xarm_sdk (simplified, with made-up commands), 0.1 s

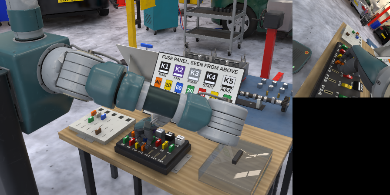R 366 -102 916, 0 2 -100, 4 100 2, 0, tips 14 37 124, 16 60 125, 6 45 63, -10 43 56, -22 41 51. Base. Camera -364 -674 1610, 70 53 -47, 59 -81 -4
arm.set_servo_cartesian([365.7, -101.7, 915.7, 178.9, 0.0, 178.0])
arm.set_gripper_position(1)
arm.move_thumb(14.4, 37.2, 123.6)
arm.move_index(15.8, 59.6, 125.3)
arm.move_middle(6.5, 45.1, 63.0)
arm.move_ring(-9.9, 43.2, 56.2)
arm.move_little(-22.2, 41.4, 50.8)
base.move(0.0, 0.0, 0.0)

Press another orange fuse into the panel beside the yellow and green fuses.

arm.set_servo_cartesian([367.4, -91.9, 935.7, 179.0, 0.1, 178.0])
arm.set_gripper_position(15)
arm.move_thumb(14.5, 36.3, 123.5)
arm.move_index(15.8, 59.1, 124.7)
arm.move_middle(6.4, 45.0, 62.8)
arm.move_ring(-10.0, 43.1, 56.4)
arm.move_little(-22.0, 41.4, 50.7)
base.move(0.0, -0.1, 0.0)
